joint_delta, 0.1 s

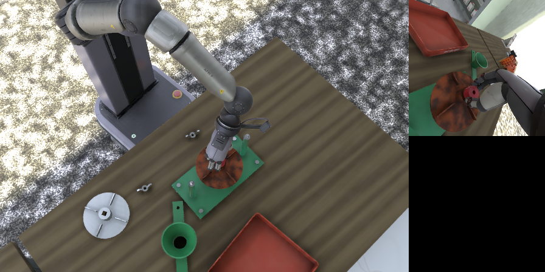R joints 133 -9 6 78 -41 -61 111, 575 -161 134, 0 0 -100, 20 -98 0, 20, tips 12 23 104, 19 56 105, 4 54 105, -8 34 52. Torso joints 713. Base. Camera 766 -439 1139, -25 28 -93, 74 67 0

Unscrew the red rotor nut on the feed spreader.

R582555511658352738346485t503520493i499492498m500492497r500500499 B500500500
